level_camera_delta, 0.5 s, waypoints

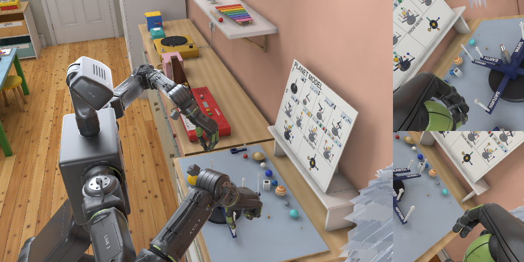R 80 786 760, 0 100 1, 78 -1 62, 43, tips 15 18 124, 23 76 126, 6 75 125, -10 40 66, -21 39 59. L -6 844 1186, -2 100 -5, -95 -1 30, 0, tips 16 -43 124, 24 -53 125, 6 -52 125, -10 -40 65, -21 -40 58. Base. Camera 1802, -3 54 84, 100 5 0

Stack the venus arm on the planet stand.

R499499502500500500501t500499500i500500500m500500500l501500499 L485620550462482508540t499524500i500479500m500478500r500500500l500500501 B500500500
